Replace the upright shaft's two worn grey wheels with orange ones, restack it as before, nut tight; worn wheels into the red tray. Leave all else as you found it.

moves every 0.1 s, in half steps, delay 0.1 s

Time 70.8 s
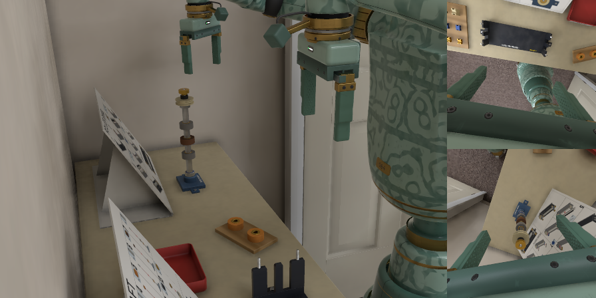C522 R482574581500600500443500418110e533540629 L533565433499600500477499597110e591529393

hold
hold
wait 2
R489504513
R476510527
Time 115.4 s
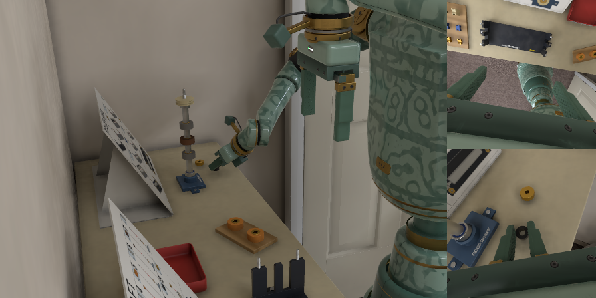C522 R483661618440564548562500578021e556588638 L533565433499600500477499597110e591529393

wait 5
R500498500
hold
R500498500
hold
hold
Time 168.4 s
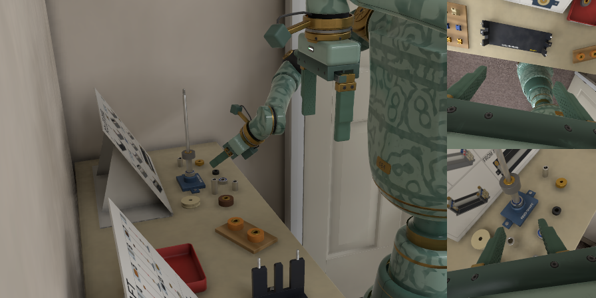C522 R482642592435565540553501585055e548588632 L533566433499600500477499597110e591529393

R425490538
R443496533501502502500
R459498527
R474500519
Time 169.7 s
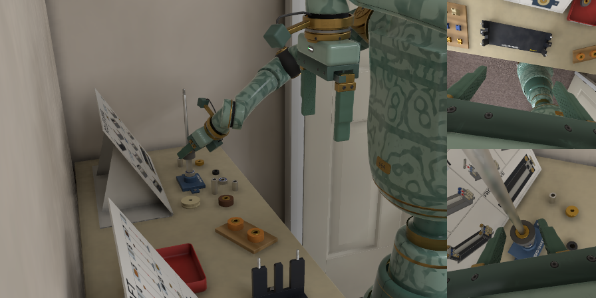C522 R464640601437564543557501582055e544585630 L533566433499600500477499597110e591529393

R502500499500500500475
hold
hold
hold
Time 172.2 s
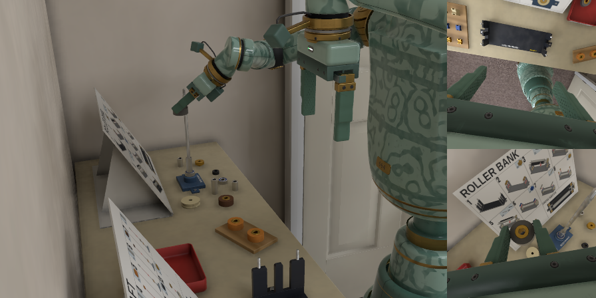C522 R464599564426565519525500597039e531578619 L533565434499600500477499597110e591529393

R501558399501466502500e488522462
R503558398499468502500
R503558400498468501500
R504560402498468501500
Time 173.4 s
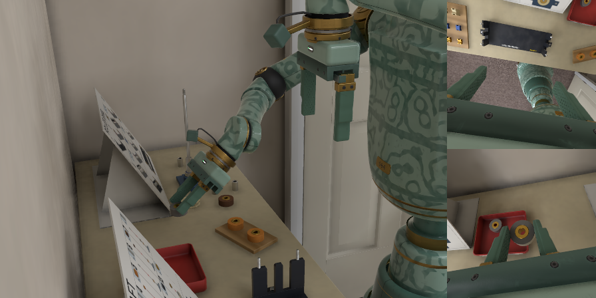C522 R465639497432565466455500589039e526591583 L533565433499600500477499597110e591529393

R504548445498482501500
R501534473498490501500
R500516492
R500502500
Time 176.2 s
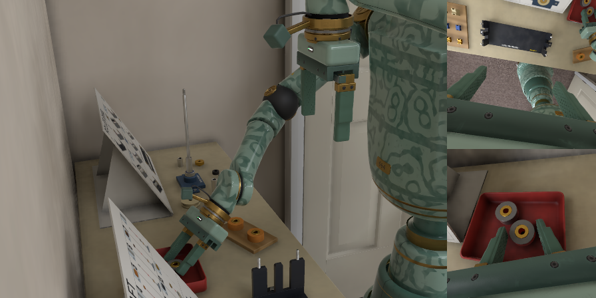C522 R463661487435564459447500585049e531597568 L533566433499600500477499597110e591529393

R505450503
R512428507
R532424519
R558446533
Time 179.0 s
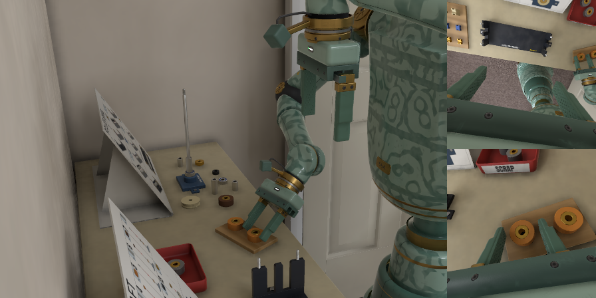C522 R508660515437564457444501583055e543604608 L533565433499600500477499597110e591529393

hold
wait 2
R500500500501500502476
hold
R502500499500500500500
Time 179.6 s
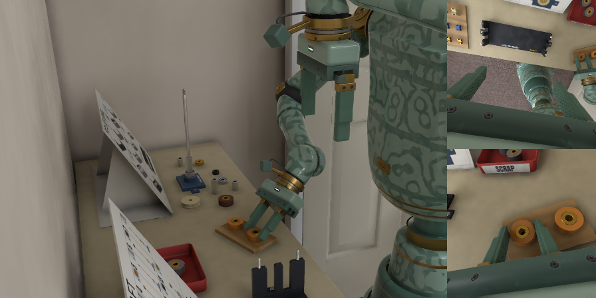C522 R508660515436564457444500583039e543604608 L533565433499600500477499597110e591529393

hold
R501484502
R501458502
R494430508500502500500
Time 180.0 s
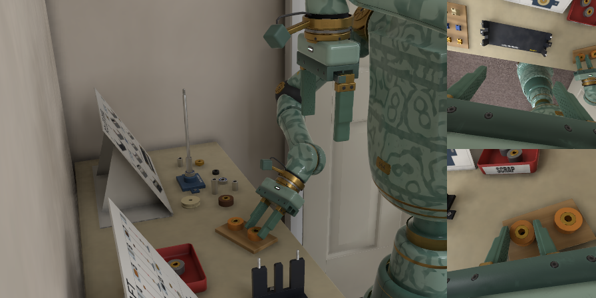C522 R508656515437564457444500583039e543603609 L533566433499600500477499597110e591529393

R487408522500508500500
R474402544500518500500
R461412566501528502500
R455422582501536502500
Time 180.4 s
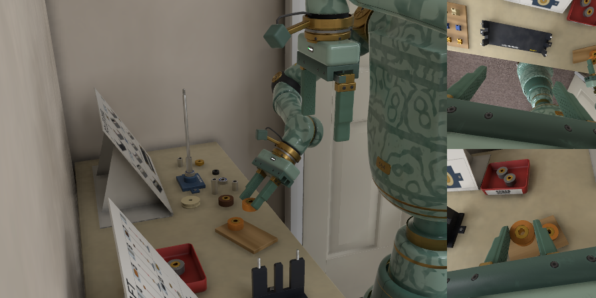C522 R502636526431564467457501590039e541597615 L533566433499600501477499597110e591529393

R451426589500538500500
R451428591502538499500
R451430591502538501500
R452430593501540502500
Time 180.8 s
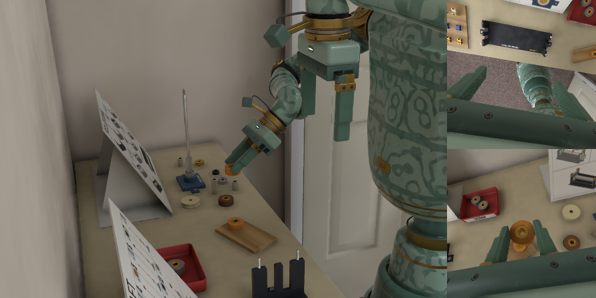C522 R493623542425564483479500598039e541590623 L533566433499600501477499597110e591529393

R452430593501540502500
R452430593502540499500e494458524
R452428593502540499500e491454523
R454430593502540499500
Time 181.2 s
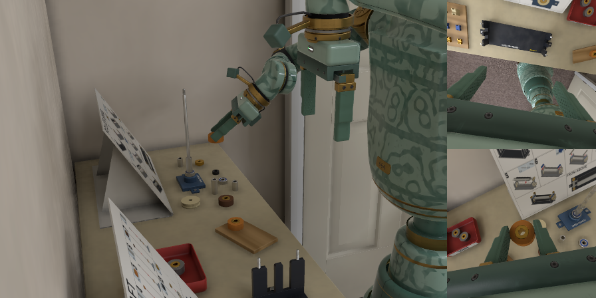C522 R483606563424565507510501600039e541582629 L533566433499600500477499597110e591529393

R456432592502542501500
R457436590501542502500
R461442582500542500500
R461444582500538500500
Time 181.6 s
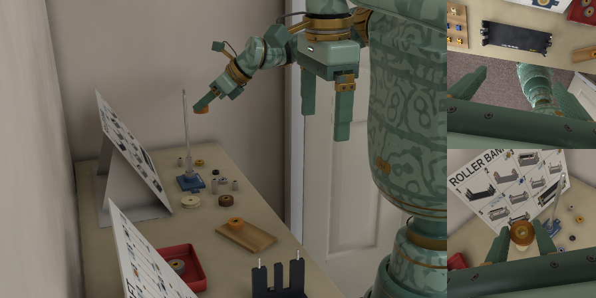C522 R474594581429565528538501593039e539575632 L533565434499600500477499597110e591529393

R460444585502532501500
R460448585502526501500
R463456582500524500500
R472480561500518500500
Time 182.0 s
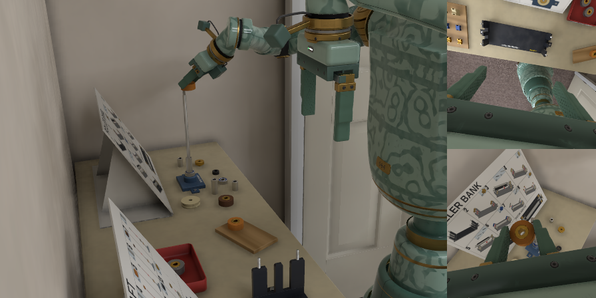C522 R466584599436565541555500584039e539569634 L533565434499600500477499597110e591529393

R485512531501510502500
R497526511
R501516502
hold
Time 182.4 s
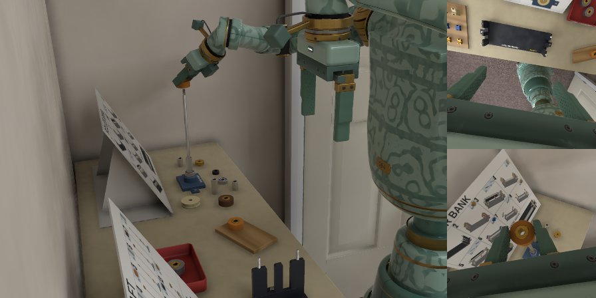C522 R465588601437564543557500582039e540570635 L533565434499600500477499597110e591529393

R502500499
hold
R502506499
R502516499
R502526499
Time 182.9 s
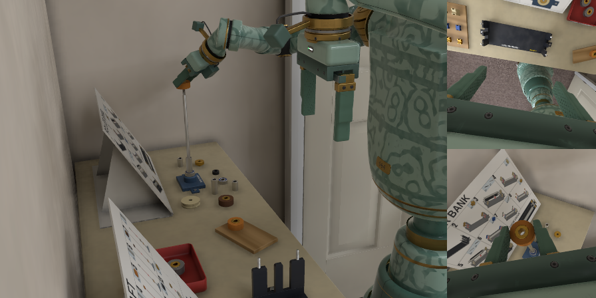C522 R465589601437564543557500582039e541570635 L533565433499600500477499597110e591529393

R502536499
R502552499
R500572500
R500590500
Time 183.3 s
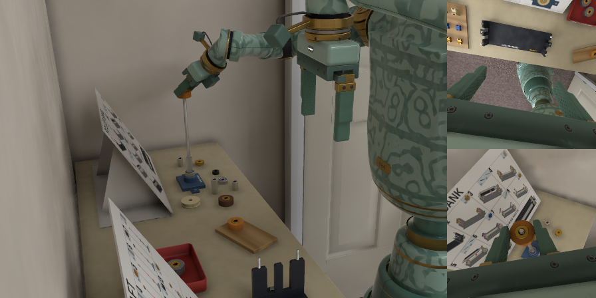C522 R465601601437564544557500582039e542574635 L533565434499600500477499597110e591529393

R502598499
R502604501
R502604499
R502600499
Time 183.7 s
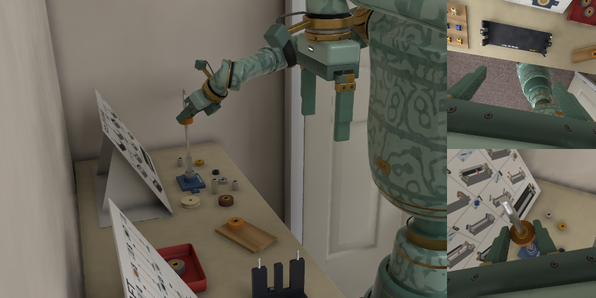C522 R465620601437564544557500582039e545581633 L533565433499600500477499597110e591529393

R502594499
R502580499
R502556499
R502530499
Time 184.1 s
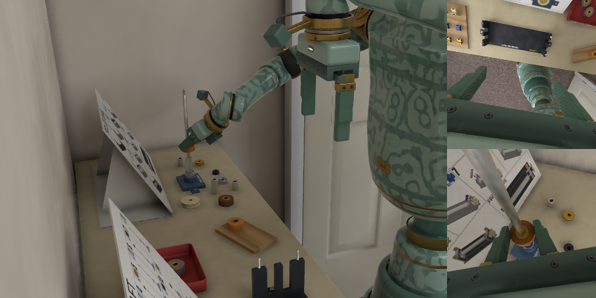C522 R464639601437564544557500582039e545587630 L533565434499600500477499597110e591529393

R502512501
hold
hold
R502500499500500500516
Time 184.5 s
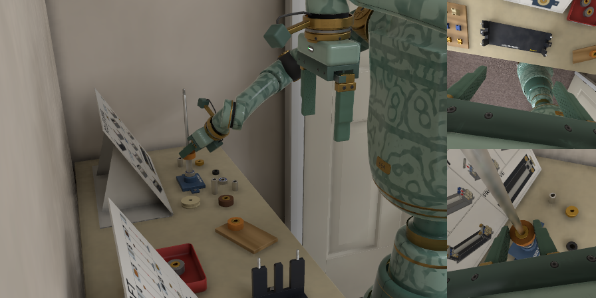C522 R465641601437564544557500582039e546588630 L533565433499600500477499597110e591529393

hold
hold
R500498500
R509496494
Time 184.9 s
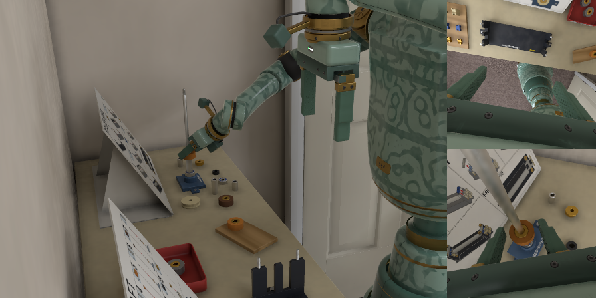C522 R465641601437564544557500582055e546588630 L533565434499600500477499597110e591529393

R523496484
R544496472
R564498461
R582504458499496498490
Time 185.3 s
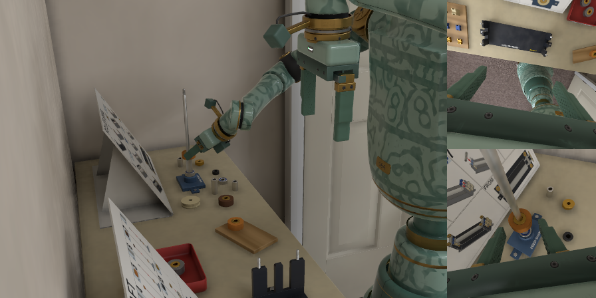C522 R475640594436564543556501583055e548590631 L533565433499600500477499597110e591529393

R595514459499486498500e527508518
R603520465500480500484e533502524
R602524470500478500500
R587528476500482500497
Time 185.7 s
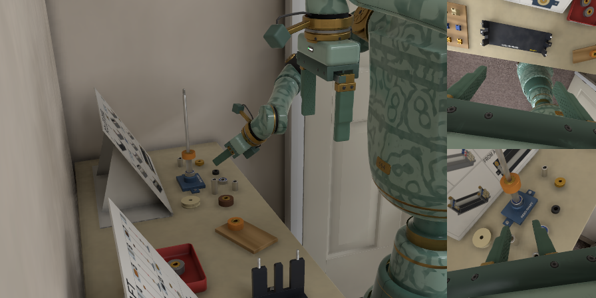C522 R496645587431564534544501590033e554591635 L533565434499600500477499597110e591529393

R560534484500488500500
R531528492500494500500
R514514496
hold
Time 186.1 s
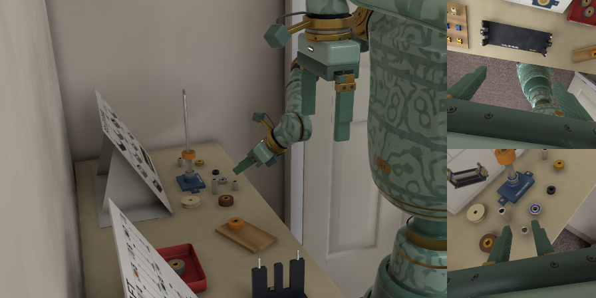C522 R502649585430564531541501591033e558593636 L533566433499600500477499597110e591529393

hold
R500500500
R489510505
R472528511
R469542514
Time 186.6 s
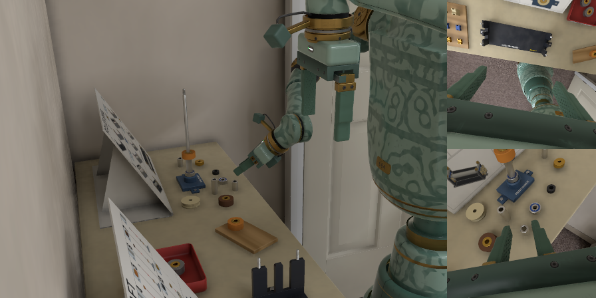C522 R500651586430564531541501591033e557593635 L533565433499600500477499597110e591529393

R484546508
R499540502
R502536499
R502526499
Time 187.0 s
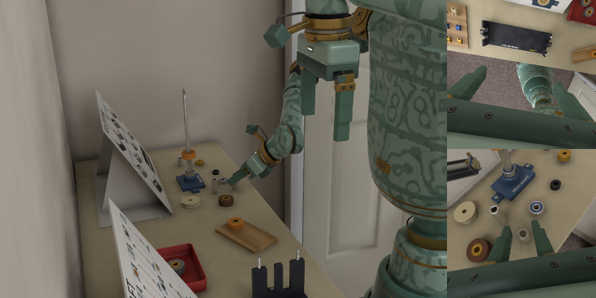C522 R497661587430564531541501591033e557596633 L533565433499600500477499597110e591529393

hold
hold
hold
hold
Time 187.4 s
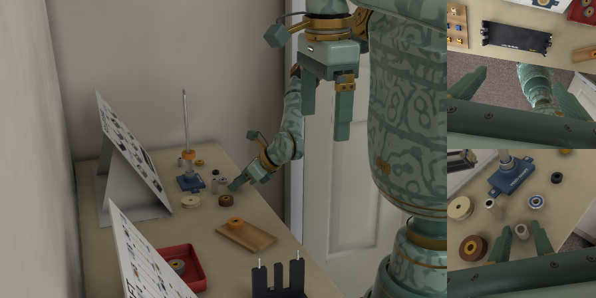C522 R497663587430564531541501591033e557596632 L533565433499600500477499597110e591529393

R500500500500500500476
hold
hold
hold
R500494500
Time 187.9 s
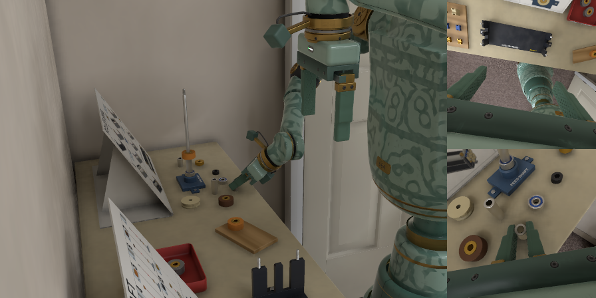C522 R497663587430564531541501591017e557596632 L533565433499600500477499597110e591529393

R500472500
R498446501
R493416504
R487396505502502499500e488456524
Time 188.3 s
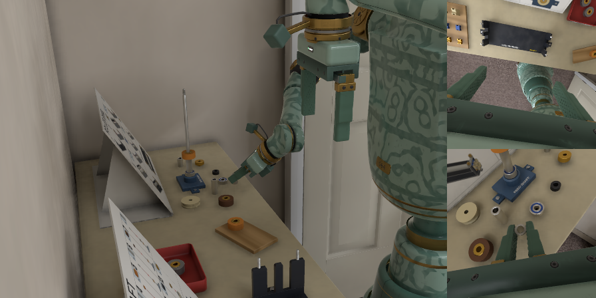C522 R496649588430564531541501591017e557592635 L533565434499600500477499597110e591529393

R476388510502504499500
R467390515500508500500
R461392516500510500500
R457392519500510500500
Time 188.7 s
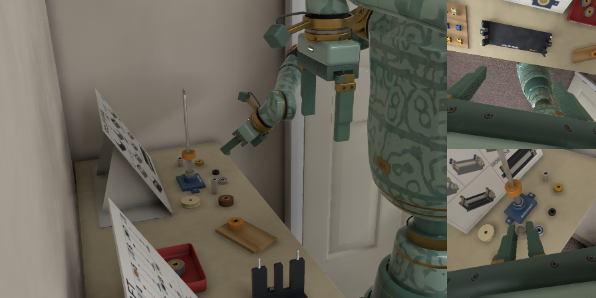C522 R489626591432565534545501589017e553583639 L533566434499600500477499597110e591529393

R457394519502510499500
R457394517502510501500
R453394518501510502500
R450394521501510502500
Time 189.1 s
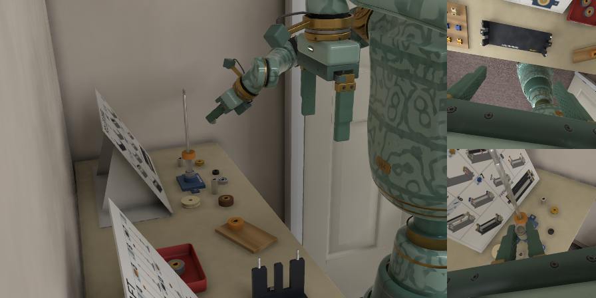C522 R481607594434564539551500586017e548577638 L533566433499600500477499597110e591529393

R448398522500510500500
R444404523500508500500
R440420524501506502500
R444444523501506502500
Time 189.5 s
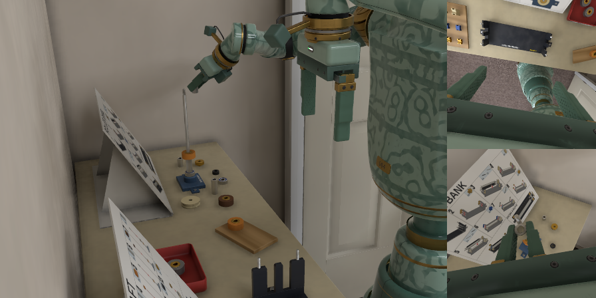C522 R468586599437565543556500583017e541572635 L533565433499600500477499597110e591529393

R463484516
R485520506
R499524502
R502510501
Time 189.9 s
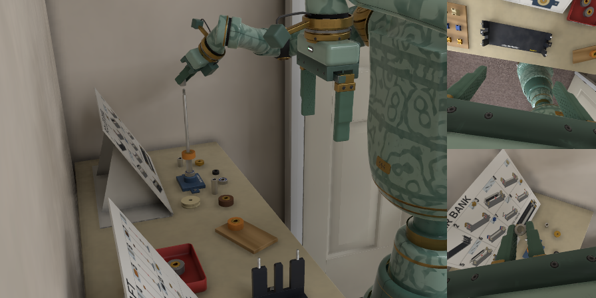C522 R465588601437564544557500582017e540572634 L533565434499600500477499597110e591529393

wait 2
R500500500
hold
R500504500
R502514499
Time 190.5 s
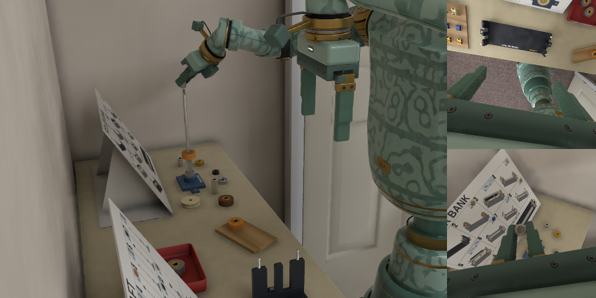C522 R465588601437564543557500582017e540572634 L533565434499600500477499597110e591529393

R502526499
R502534501
R501546502
R502564499
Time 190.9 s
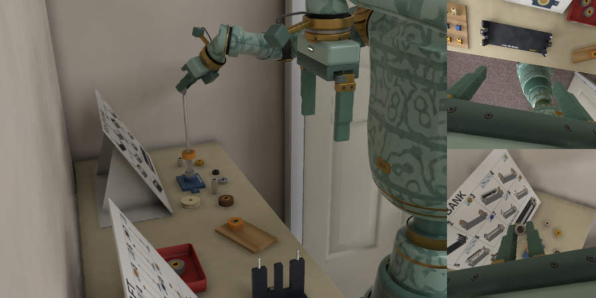C522 R465595601437564544557500582017e542575634 L533565433499600500477499597110e591529393

R500580500
R500590500
R500596500
R502598499
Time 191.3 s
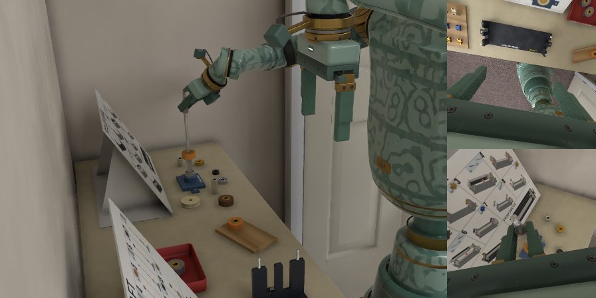C522 R465614601437564544557500582016e544580634 L533565434499600500477499597110e591529393

R502596499
R502588499
R502572499
R502550499
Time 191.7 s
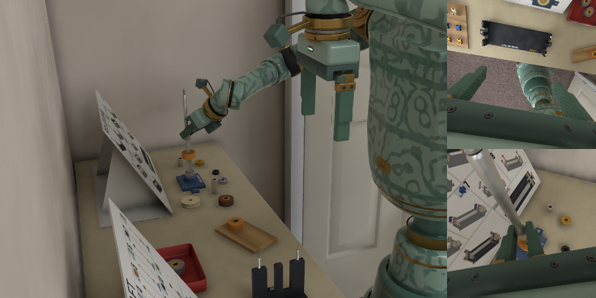C522 R464631601437564544557500582016e546586631 L533565434499600500477499597110e591529393

R502528499
R502510499500498500500
hold
hold
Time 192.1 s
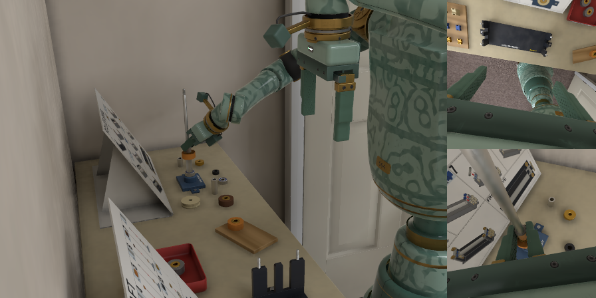C522 R464636601437564543557500582016e546588631 L533565434499600500477499597110e591529393

R502498499500500500517
hold
hold
hold
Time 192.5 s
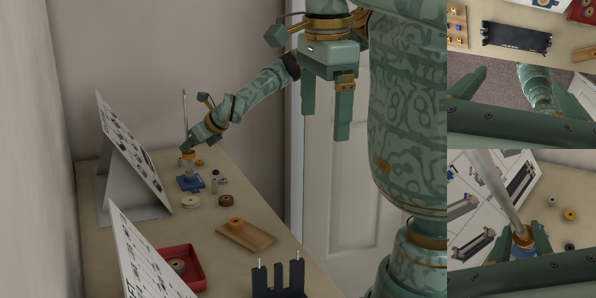C522 R465636601437564543557500582033e546588631 L533565433499600500477499597110e591529393

R504500499
R516498490
R533496477
R550496462e504510499
R560500451500500500507e504518493
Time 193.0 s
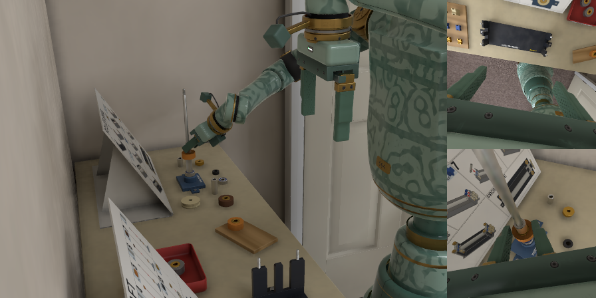C522 R471636597437564543557500582033e547589631 L533565434499600500477499597110e591529393

R564510436500496500500e506530482
R563520424500492500508
R561526418500490500500
R557530417500490500507
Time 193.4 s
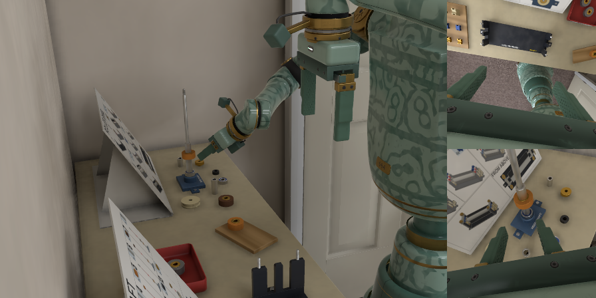C522 R484640582434564540552500585048e549597626 L533565433499600500477499597110e591529393

R553532418500490500500
R550532423500490500500
R535532445500492500500
R523532467500494500500
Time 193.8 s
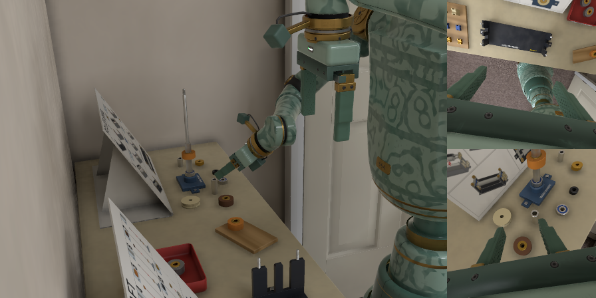C522 R494647566432564536546500589055e551606616 L533566433499600500477499597110e591529393

R509520487
R503508497499500498503
hold
hold
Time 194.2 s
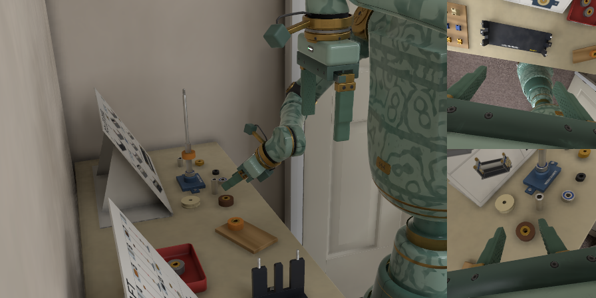C522 R495649565432564535546500589058e551607615 L533565433499600500477499597110e591529393

hold
hold
R493514504
R484528510
R481534513
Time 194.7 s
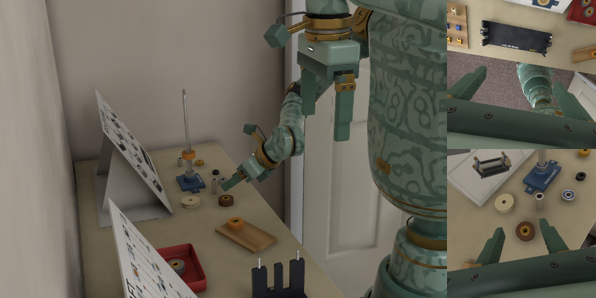C522 R493652566432564535546500589058e551606615 L533565433499600500477499597110e591529393

R482536511
R489542507e491494496
R498546501
R500530500
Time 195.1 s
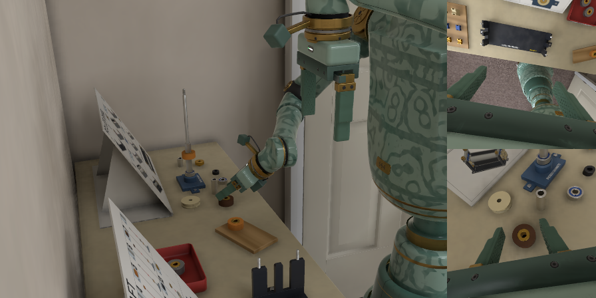C522 R490660567432564535546500589058e549606614 L533565433499600500477499597110e591529393

hold
hold
hold
hold
R500500500500500500474
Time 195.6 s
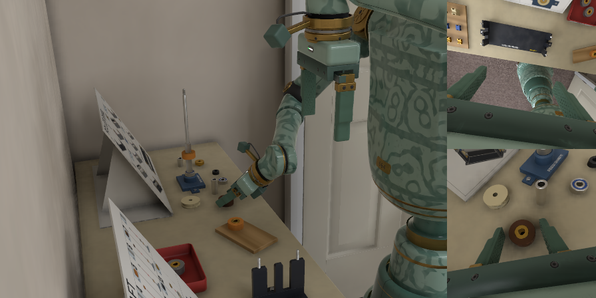C522 R490663567432564535546500589058e549606614 L533565433499600500477499597110e591529393

hold
hold
R502498499
R502494499
R500474500
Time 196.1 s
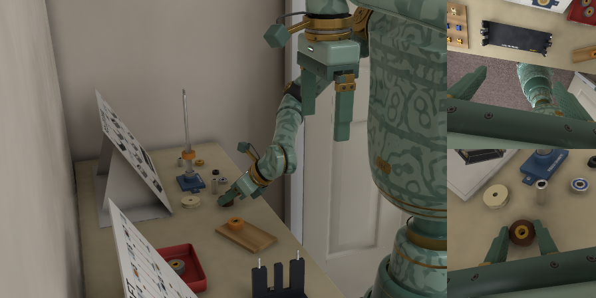C522 R491662567432564535546500589041e549606614 L533565433499600500477499597110e591529393

R498450501
R495420503
R489400507
R481392513501502502500
